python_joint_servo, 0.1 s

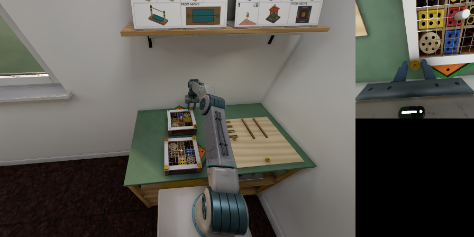R joints 9 71 20 42 -20 70 4, 768 -24 93, 0 0 -100, -3 100 0, 35. Torso joints 560. Base. Camera 4 144 773, 69 -5 -72, -7 -100 0
arm.servo_j([0.155, 1.232, 0.355, 0.729, -0.351, 1.224, 0.065])
arm.gripper.move(0.035)
torso.move(0.560)
base.move(0.000, 0.000, 0.000)

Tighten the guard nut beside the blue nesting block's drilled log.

arm.servo_j([0.175, 1.239, 0.419, 0.732, -0.417, 1.233, -0.373])
